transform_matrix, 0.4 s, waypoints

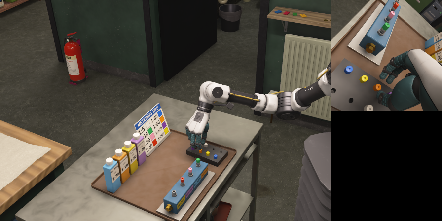R 481 -346 69, 0 0 -100, 61 80 0, 21, tips 15 28 124, 24 64 125, 6 64 126, -10 40 66, -22 39 60. Base. Camera 614 1069 1198, 0 -83 -56, -100 4 -6
matrix: -0.796 0.605 -0.001 0.481 0.605 0.796 0.002 -0.346 0.002 0.001 -1.000 0.069; gripper: 0.021; thumb: 0.015 0.028 0.124; index: 0.024 0.064 0.125; middle: 0.006 0.064 0.126; ring: -0.010 0.040 0.066; little: -0.022 0.039 0.060
base: 0.000 0.000 0.000

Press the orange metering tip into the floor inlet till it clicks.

matrix: -0.796 0.605 -0.001 0.480 0.605 0.796 0.000 -0.346 0.001 -0.001 -1.000 0.046; little: -0.021 0.039 0.060
